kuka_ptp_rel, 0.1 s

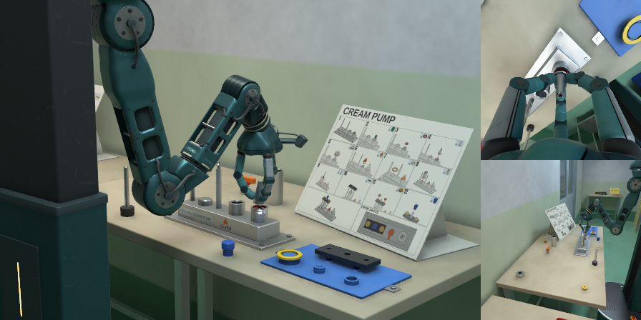R joints 23 6 137 17 -105 164, 387 -96 958, 0 0 -100, -100 -5 0, 17, tips 0 -18 152, 15 8 153, -14 8 152. Torso joints 705. Base. Camera -905 -1094 1397, 76 62 -22, 63 -78 0

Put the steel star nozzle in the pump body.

PTP_REL {A1 0.05, A2 -0.42, A3 -0.48, A4 -0.03, A5 0.85, A6 -0.30}
GRIP(2.2)
